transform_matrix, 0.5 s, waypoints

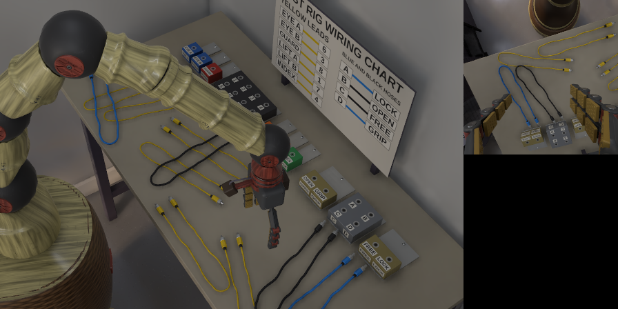R 569 -89 268, 0 1 -100, -16 99 1, 107. Base. Camera 354 -866 1502, 11 62 -78, 99 -17 1
matrix: -0.987 -0.161 0.002 0.569 -0.161 0.987 0.012 -0.089 -0.004 0.011 -1.000 0.268; gripper: 0.107
base: 0.000 0.000 0.000

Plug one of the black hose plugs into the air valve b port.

matrix: -0.895 -0.440 0.067 0.672 -0.438 0.898 0.050 -0.051 -0.082 0.016 -0.997 0.187; gripper: 0.039
